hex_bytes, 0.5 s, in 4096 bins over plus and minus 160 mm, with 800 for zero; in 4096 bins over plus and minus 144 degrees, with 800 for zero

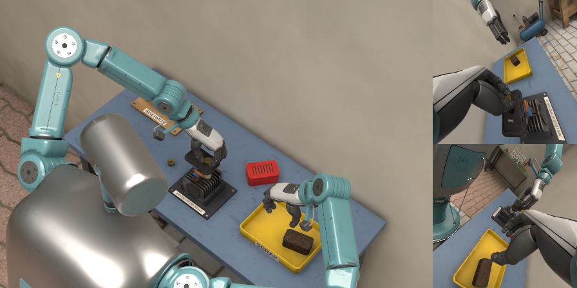R 176 1498 975, 0 100 0, -75 -1 66, 53, tips 15 13 125, 21 81 125, 4 80 126. L -6 1514 1157, 0 100 0, -95 0 30, 11, tips 16 -31 124, 21 -57 125, 3 -58 126. Base. Camera 1680, 1 78 63, 100 -1 0

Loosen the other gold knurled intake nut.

8008008008008008007208008008008008008008008008007F08077FE80380569DFF77F7813802800800800800800800800800800
